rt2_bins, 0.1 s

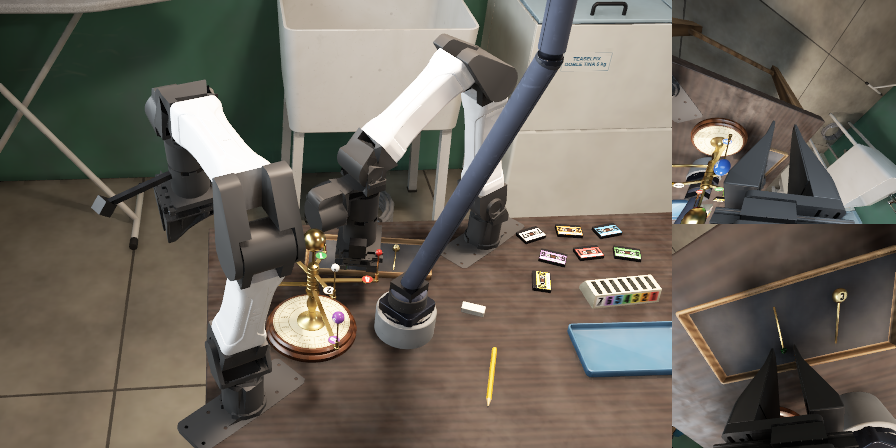R 163 -60 19, 3 -5 -100, -78 -63 0, 24. L 282 257 177, 17 -17 -97, 91 -34 22, 24. Camera -591 815 946, 55 -59 -59, -71 -70 4

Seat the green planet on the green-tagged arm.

0 128 128 128 128 128 128 174 128 128 128 128 128 128 175
